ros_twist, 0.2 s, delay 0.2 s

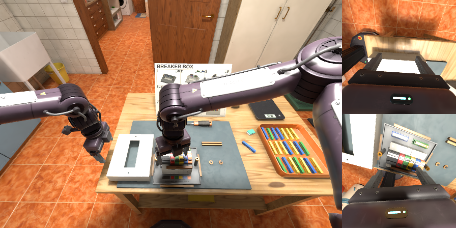R 384 -2 133, -7 -1 -100, 39 -92 -2, 95. L 430 282 102, 0 -1 -100, 100 -1 0, 95. Base. Camera 135 3 652, 67 1 -74, 1 -100 0

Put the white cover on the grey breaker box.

right_twist: {linear: {x: 0.052, y: 0.091, z: -0.030}, angular: {x: 0.07, y: -0.07, z: 1.39}}
right_gripper: {position: 0.095}
left_twist: {linear: {x: 0.002, y: 0.000, z: -0.001}, angular: {x: 0.02, y: 0.01, z: 0.00}}
left_gripper: {position: 0.095}
cmd_vel: {linear: {x: 0.000, y: 0.000}, angular: {z: 0.00}}
